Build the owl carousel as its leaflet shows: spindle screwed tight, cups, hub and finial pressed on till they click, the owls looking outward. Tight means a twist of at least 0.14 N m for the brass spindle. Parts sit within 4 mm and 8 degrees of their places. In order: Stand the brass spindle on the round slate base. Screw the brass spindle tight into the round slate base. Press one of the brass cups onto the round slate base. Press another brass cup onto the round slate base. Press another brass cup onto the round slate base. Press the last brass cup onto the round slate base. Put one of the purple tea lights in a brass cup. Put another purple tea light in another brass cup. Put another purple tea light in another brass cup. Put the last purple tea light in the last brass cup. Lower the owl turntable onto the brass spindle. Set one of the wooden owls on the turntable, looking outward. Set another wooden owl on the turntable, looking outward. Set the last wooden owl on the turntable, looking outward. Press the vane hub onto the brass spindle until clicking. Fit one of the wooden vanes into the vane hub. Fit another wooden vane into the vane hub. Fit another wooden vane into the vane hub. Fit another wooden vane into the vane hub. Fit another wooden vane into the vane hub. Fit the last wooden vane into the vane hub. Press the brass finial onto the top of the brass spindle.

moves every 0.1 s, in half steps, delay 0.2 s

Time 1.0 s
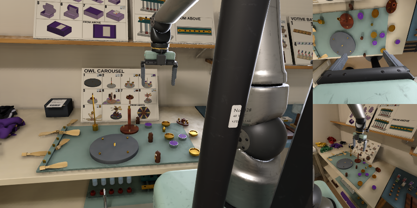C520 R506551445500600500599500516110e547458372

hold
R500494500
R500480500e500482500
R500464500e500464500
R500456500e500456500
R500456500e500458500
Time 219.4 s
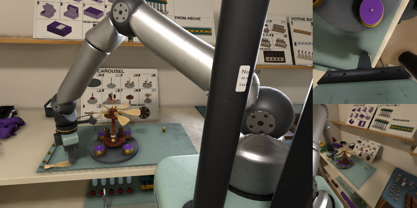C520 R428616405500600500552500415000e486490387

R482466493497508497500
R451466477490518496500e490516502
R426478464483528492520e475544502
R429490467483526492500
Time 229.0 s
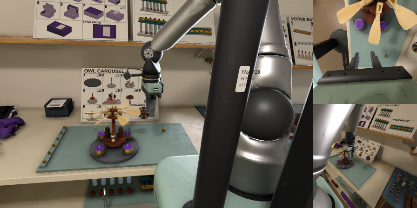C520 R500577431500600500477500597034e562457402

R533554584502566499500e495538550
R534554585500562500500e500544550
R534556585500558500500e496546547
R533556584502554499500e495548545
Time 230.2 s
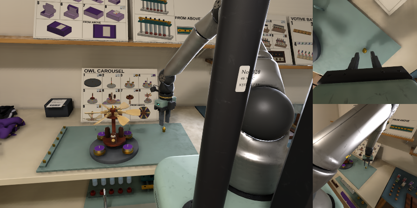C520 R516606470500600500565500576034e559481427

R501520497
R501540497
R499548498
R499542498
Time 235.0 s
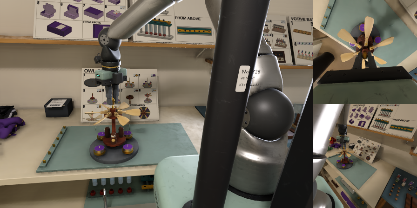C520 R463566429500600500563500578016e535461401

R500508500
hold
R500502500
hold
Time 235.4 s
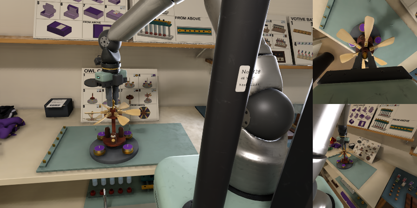C520 R463568429500600500563500578016e535461402

hold
R500506500e501506508
R500510500
R501512502
R500510500
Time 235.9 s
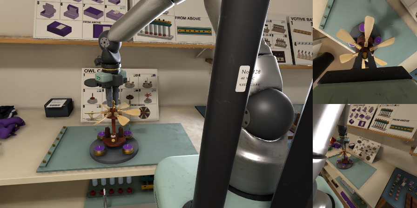C520 R463568429500600500563500578016e535462403

hold
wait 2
R500502500
R500498500
R500496500
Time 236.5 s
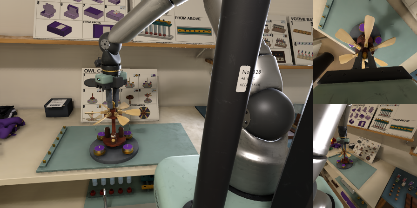C520 R463570429500600500563500578016e535462403

hold
hold
R500496500500500500515
R500496500500500500514
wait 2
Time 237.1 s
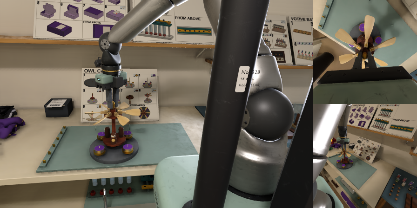C520 R463569429500600500563500578024e535462403

hold
hold
R500484500
R500464500
R500444500
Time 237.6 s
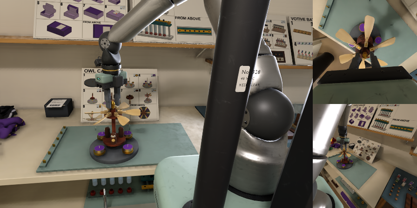C520 R463569429500600500563500578030e535462403

R500430500500500500530
R500422500
R500422500
R500432500
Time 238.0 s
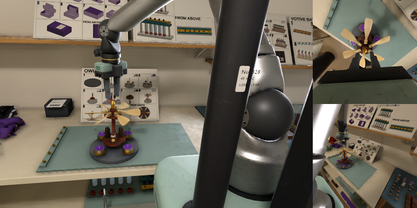C520 R463557429500600500563500578041e538458399

R500448500
R500472500
hold
hold
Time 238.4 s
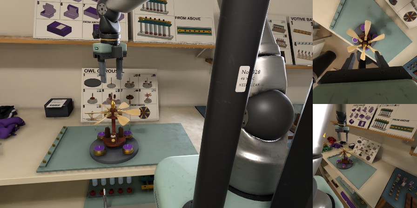C520 R463542429500600500563500578060e541454393

hold
hold
hold
hold
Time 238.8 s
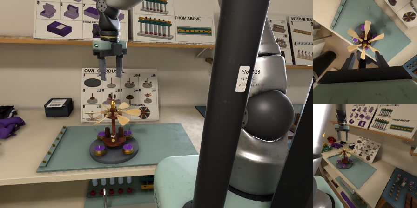C520 R463541429500600500563500578060e541454393

hold
hold
hold
hold
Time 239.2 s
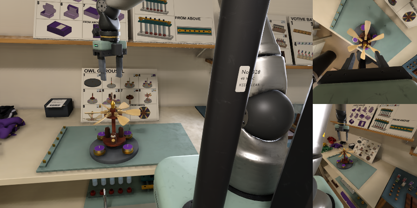C520 R463542429500600500563500578060e541454393

done
